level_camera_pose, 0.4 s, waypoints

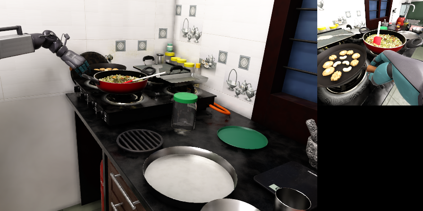R -364 316 1296, 27 79 54, 85 7 -52, 0, tips 14 48 120, 21 68 122, 3 51 121, -13 59 119, -27 60 108. Base. Camera 1319, 2 35 94, 100 -5 0
R409579574527579554585507448000t500500500i500500500m500500500r500500500l500500500 B500500500

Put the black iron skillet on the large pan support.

R409582574529577557585507448000t505531479i499478493m502489494
